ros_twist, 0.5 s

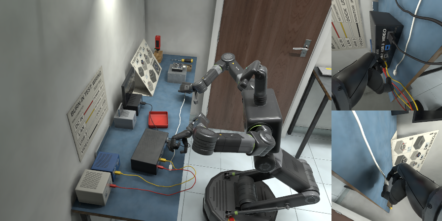R 486 -414 43, -2 -73 -68, 100 -2 0, 4, tips 18 32 107, 19 60 109, 6 43 64, -10 40 57, -21 40 52. L 478 209 57, 4 73 -68, -100 5 0, 19, tips 17 -23 107, 17 -71 108, 7 -43 74, -10 -40 66, -22 -39 60. Base. Camera 414 1170 1112, 11 -78 -62, -99 -15 2

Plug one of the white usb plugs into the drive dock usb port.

right_twist: {linear: {x: -0.061, y: -0.080, z: 0.046}, angular: {x: -0.01, y: 0.01, z: -0.05}}
right_gripper: {position: 0.000}
right_thumb: {thumb_x: 0.000, thumb_y: -0.003, thumb_z: 0.002}
right_index: {index_x: -0.001, index_y: 0.003, index_z: 0.002}
right_middle: {middle_x: 0.000, middle_y: 0.003, middle_z: -0.003}
right_ring: {ring_x: -0.002, ring_y: 0.005, ring_z: -0.002}
right_little: {little_x: -0.001, little_y: 0.001, little_z: -0.002}
left_twist: {linear: {x: 0.002, y: -0.002, z: -0.007}, angular: {x: -0.01, y: -0.01, z: 0.00}}
left_gripper: {position: 0.019}
left_thumb: {thumb_x: 0.000, thumb_y: 0.000, thumb_z: 0.000}
left_index: {index_x: 0.000, index_y: 0.000, index_z: 0.000}
left_middle: {middle_x: 0.000, middle_y: 0.000, middle_z: 0.000}
left_ring: {ring_x: 0.000, ring_y: 0.000, ring_z: 0.000}
left_little: {little_x: 0.000, little_y: 0.000, little_z: 0.000}
cmd_vel: {linear: {x: 0.000, y: 0.000}, angular: {z: 0.000}}
